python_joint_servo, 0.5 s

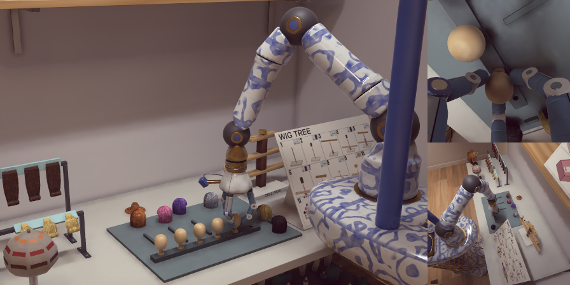R joints -19 45 14 116 -27 22 114, 406 203 62, 0 0 -100, 49 -87 0, 30, tips 0 -23 147, 20 12 147, -20 12 147. Torso joints 588. Base. Camera -735 1090 747, 78 -55 -30, -58 -82 1
arm.servo_j([-0.329, 0.784, 0.238, 2.033, -0.469, 0.382, 1.993])
arm.gripper.move(0.030)
arm.move_thumb(0.000, -0.023, 0.147)
arm.move_index(0.020, 0.012, 0.147)
arm.move_middle(-0.020, 0.012, 0.147)
torso.move(0.588)
base.move(0.000, 0.000, 0.000)

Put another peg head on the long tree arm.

arm.servo_j([-0.318, 0.758, 0.252, 2.039, -0.458, 0.402, 1.982])
arm.gripper.move(0.013)
arm.move_thumb(0.000, -0.014, 0.143)
arm.move_index(0.009, 0.006, 0.142)
arm.move_middle(-0.009, 0.006, 0.142)
